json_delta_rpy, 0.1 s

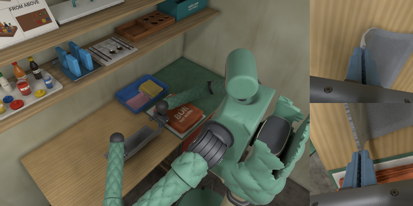R 533 -61 149, 4 -1 -100, 99 -13 4, 3. L 582 314 148, 4 -1 -100, 99 -13 4, 3. Base. Camera -72 810 1440, 43 -57 -71, -80 -60 0

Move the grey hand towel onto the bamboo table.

{"right": {"position": {"x": 9.5, "y": -0.6, "z": -1.3}, "rotation": {"roll": 0.2, "pitch": 2.5, "yaw": 0.0}, "grip": 0.00}, "left": {"position": {"x": 10.3, "y": -1.0, "z": -1.0}, "rotation": {"roll": 0.5, "pitch": 2.3, "yaw": -0.2}, "grip": 0.00}}
